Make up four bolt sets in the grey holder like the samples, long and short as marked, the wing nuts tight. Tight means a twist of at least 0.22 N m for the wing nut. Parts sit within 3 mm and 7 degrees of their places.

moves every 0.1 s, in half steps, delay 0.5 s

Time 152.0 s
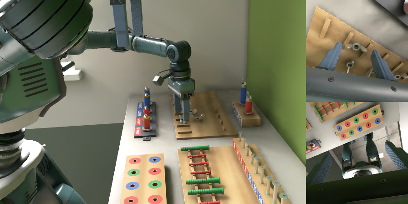C521 R488529412500600501482501402110e468508348 L517615505500600500468500595060e466555560

L500500500500500500460
L500500500500500500460
L500500500500500500460
L500500500500500500460
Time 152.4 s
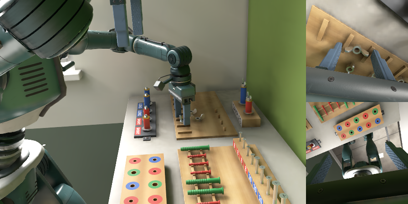C521 R488529412500600501482501402110e468508348 L517617505500600500468500595060e466555560

L500500500500500500490
L500500498500500500490
L500500498500500500490
L500500500
hold
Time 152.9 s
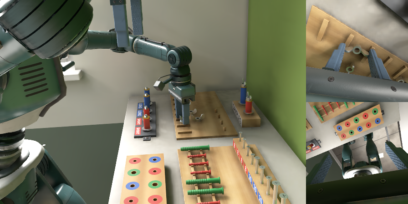C521 R488529412500600501482501402110e468508348 L517617505500600500468500595047e466555560

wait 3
L498486500
L494470499500498500500
L480456496500480500500
L464452494500458500500
L453454491500440500500
L447462490500428500500
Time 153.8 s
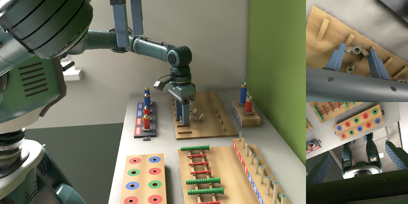C521 R488529412500600501482501402110e468508348 L517616505500600500468500595047e466554560

L445472488500422500500
L445478488498420500500
L445480490498420500500
L443480489500420502500
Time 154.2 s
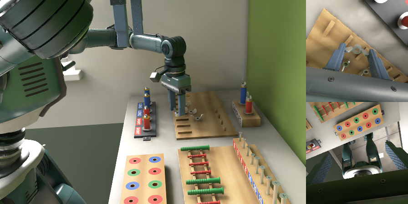C521 R488529412500600501482501402110e468508348 L510607504500600500444500583047e463551562

L443484489500428502500
L447490490500438500500
L461502491500458500500
L479510495500476502500
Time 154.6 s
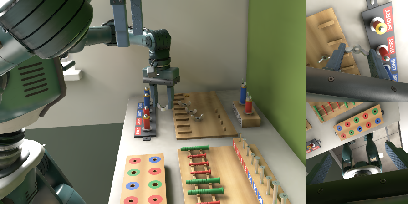C521 R488529412500600501482501402110e468508348 L499601501501600500408501539047e458548565

L490510498
L498504500498496500500
L500500500
L500500500500500500500
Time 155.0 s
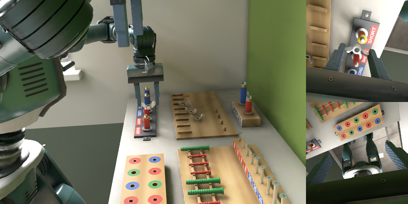C521 R488529412500600501482501402110e468508348 L488599499500600501400501496047e455546566

L500500500
hold
hold
L501500496
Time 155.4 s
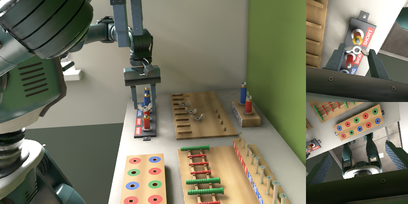C521 R488529412500600501482501402110e468508348 L487600499500600500400500491047e454546567

L502504492
L502506490
L502506492
L501508494
L501510496
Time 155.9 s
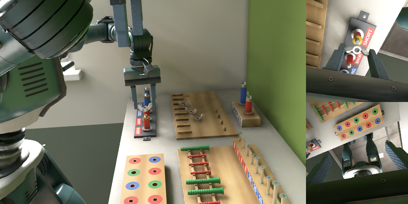C521 R488529412500600501482501402110e468508348 L487600499500600500400500491047e455546567

L500510498
L500510498
L500510500
L500510500
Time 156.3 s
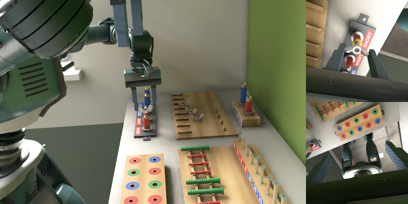C521 R488529412500600501482501402110e468508348 L487601497500600500400500491047e456548566

L500500500
hold
hold
hold
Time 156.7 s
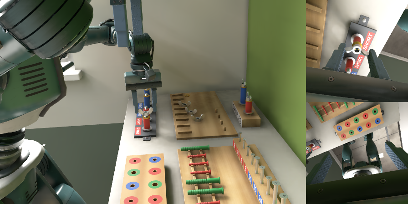C521 R488529412500600501482501402110e468508348 L487603497500600500400500491047e457548565

hold
hold
L500500500500550500500
L500500500500600498500
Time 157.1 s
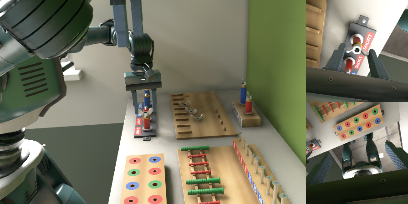C521 R488529412500600501482501402110e468508348 L487603497500600500400500491047e457549565

L502502500500620498500
L502500500500622500500
L502500500500622500500
L502500500500622498500
L502500500500622498500
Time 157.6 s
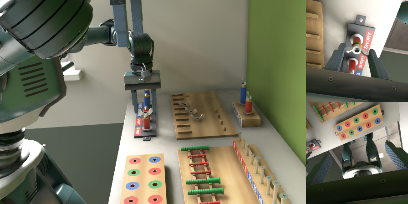C521 R488529412500600501482501402110e468508348 L487603497500600500403500526047e457549565

L502500500502622498500
L502500500502624500500
L502502500502622500500
L502502500500622500500
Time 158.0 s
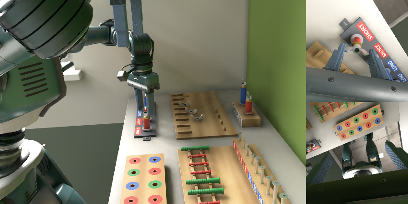C521 R488529412500600501482501402110e468508348 L487603497500600500460500592047e456548565

L502502500500622498500e500494500
L502502500502624498500
L502502500502622498500
L502502500500622498500
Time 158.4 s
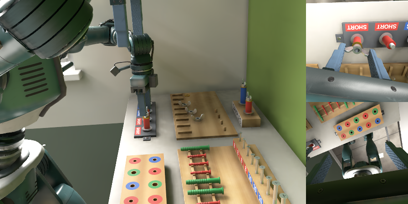C521 R488529412500600501482501402110e468508348 L487604497500600500547500588047e457549565

L502500500500622498500
L502500500500622498500
L502502500500624498500
L502502500500624498500
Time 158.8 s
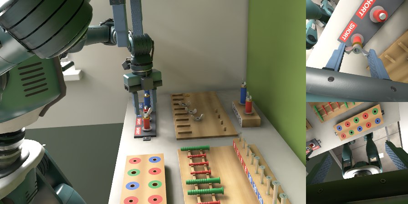C521 R488529412500600501482501402110e468508348 L487604496499600500598501518047e457548565

L502500500500622498500
L502500498500622498500
L500500500500622500500e500492502
L500500500500624500500
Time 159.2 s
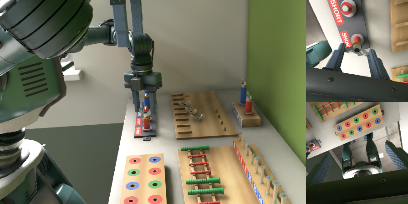C521 R488529412500600501482501402110e468508348 L487604497499600500576501435047e457548565

L500500500500622500500
L500502500500622500500
L500502500500614500500
L500500500500574500500
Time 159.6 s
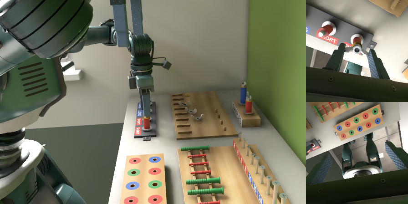C521 R488529412500600501482501402110e468508348 L487604497500600500496500400047e457548565

hold
hold
hold
L500500500502500498518
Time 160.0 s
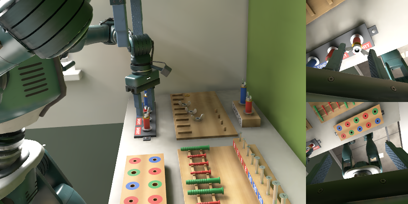C521 R488529412500600501482501402110e468508348 L487604496500600500421500439047e457547565

hold
hold
hold
hold
hold
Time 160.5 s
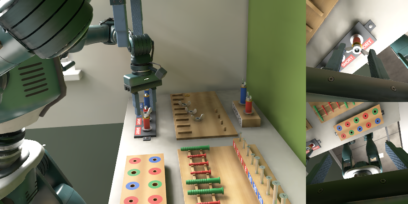C521 R488529412500600501482501402110e468508348 L487604496500600500414500449047e457548565

L500502500500476500500
L500502500498430500500
L500502500498396500500
L500502502500386500500
L502502500500384500500
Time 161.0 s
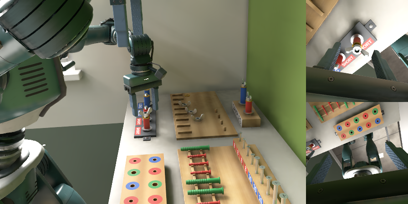C521 R488529412500600501482501402110e468508348 L487604496500600500414501449065e457548565

L502502500498384500500
L500502500498384500500
L500502500500382500500e502496500
L500502500500382500500
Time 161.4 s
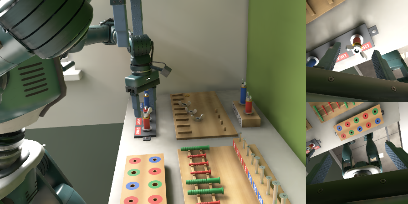C521 R488529412500600501482501402110e468508348 L487604497500600500453500412065e457548565

L500502500500382500500
L498502500500384500500
L500502500500384500500
L500502500498384500500
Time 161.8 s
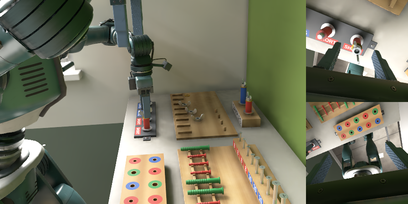C521 R488529412500600501482501402110e468508348 L487605497500600500535500406065e457548565

L500500500498384500500
L500502500500384500500
L500502500500384500500
L500502500498384500500
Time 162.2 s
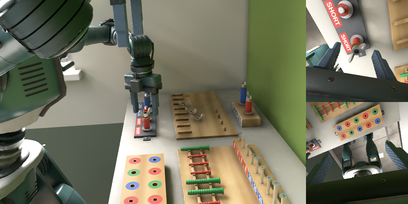C521 R488529412500600501482501402110e468508348 L487605497500600500594500466065e457548565

L500502500498382500500
L500502500500408500500
L500500500500454500500
hold
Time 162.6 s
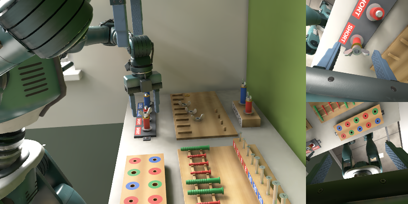C521 R488529412500600501482501402110e468508348 L487605497500600500588500548065e457549565

L500500500
hold
L500500500500500500460
L500500500500500500460
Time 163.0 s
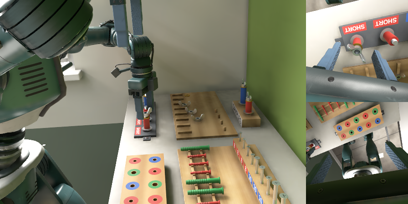C521 R488529412500600501482501402110e468508348 L487606497500600500533500594065e457550565

L500500500500500500460
L500500500500500500460
L500500500500500500468
hold
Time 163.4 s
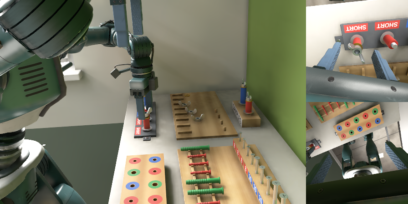C521 R488529412500600501482501402110e468508348 L487606497500600500532500595063e457549565

hold
hold
hold
hold
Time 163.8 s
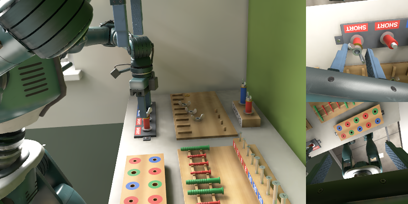C521 R488529412500600501482501402110e468508348 L487606497500600500532500595027e457549565

L500500500500526500495
L500500500500572500500e500492502
L500500500500606500500
L500500500502614500500
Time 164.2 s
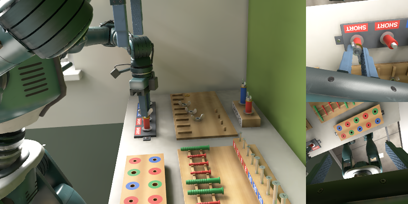C521 R488529412500600501482501402110e468508348 L487606497500600500532500595017e457549565

L500500500502616500500
L500500500502618500500
L500500500500616500500
L500500500500616500500
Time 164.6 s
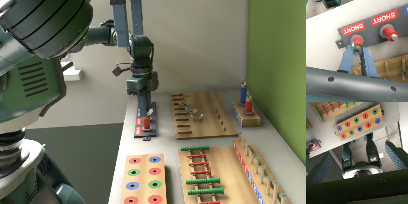C521 R488529412500600501482501402110e468508348 L487606497500600499570500572017e456548565

L500500500500618500500
L500500500500616498500
L500500500500616498500
L502500500502618498500
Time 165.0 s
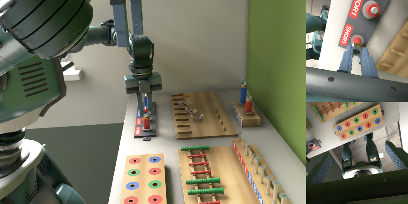C521 R488529412500600501482501402110e468508348 L487606496500600500600500495017e457549565

L502500500502618500500
L502500500500616500500e500492502
L500500500500616500500
L500500500500618498500
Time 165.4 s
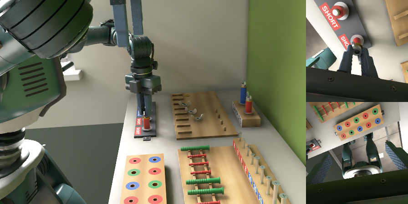C521 R488529412500600501482501402110e468508348 L487606497500600500562500422017e457549565

L500500500500618500500
L500500500500616500500
L500500500500590500500
L500500500500546500500
